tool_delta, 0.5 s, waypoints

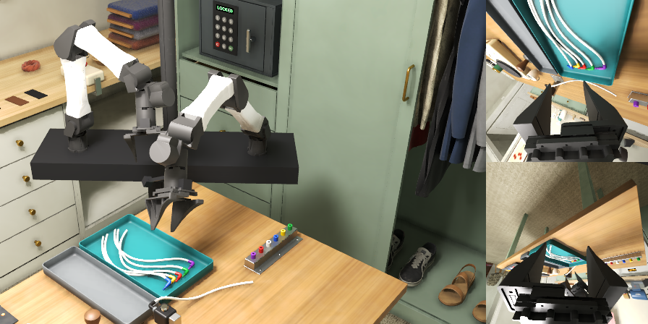R -261 933 1612, 7 86 -51, 100 -3 8, 75. L -182 937 1272, 0 75 -66, 71 46 52, 60. Camera 1056, 1 50 86, 100 -2 0

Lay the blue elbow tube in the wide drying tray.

R500500500500500500500 L550536404489529554500
